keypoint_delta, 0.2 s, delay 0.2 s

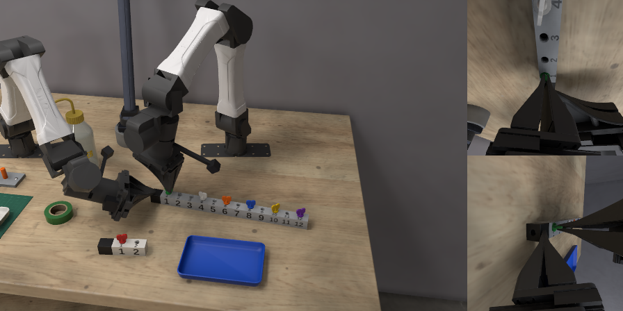R -191 678 831, 87 45 20, 44 -89 9, 0. L -144 667 829, -22 97 10, -45 -1 -90, 2. Camera 710, 1 57 82, 100 -1 0

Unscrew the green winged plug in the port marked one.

R500500500 L501500530515500452481500445
